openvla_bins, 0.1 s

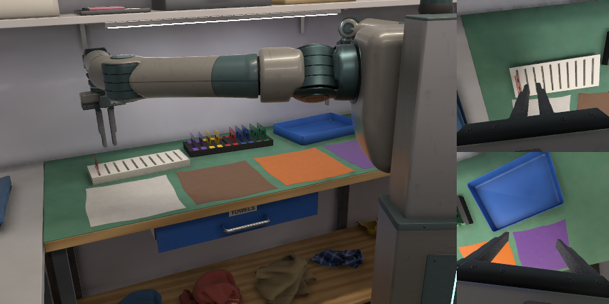R 430 -187 1562, 4 94 34, 100 -3 -5, 128. L -380 -33 1371, 5 94 34, 91 -19 38, 19. Base. Camera 534, -4 -94 -34

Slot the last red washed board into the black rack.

128 128 128 128 128 128 255 122 133 126 128 128 128 39 128 128 128
